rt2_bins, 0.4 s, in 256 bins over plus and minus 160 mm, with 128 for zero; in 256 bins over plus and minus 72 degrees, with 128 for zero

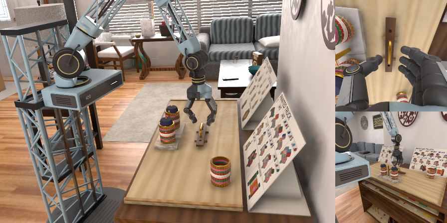R 612 185 111, 5 1 -100, 97 24 5, 45, tips 0 -35 175, 30 33 178, 0 33 178, -30 33 178. Base. Camera 1045 -1046 723, -41 82 -40, 91 41 -7

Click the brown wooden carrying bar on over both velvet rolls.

0 128 127 119 128 128 128 177 128 128 128 128 128 128 128 128 128 128 128 128 128 128 128
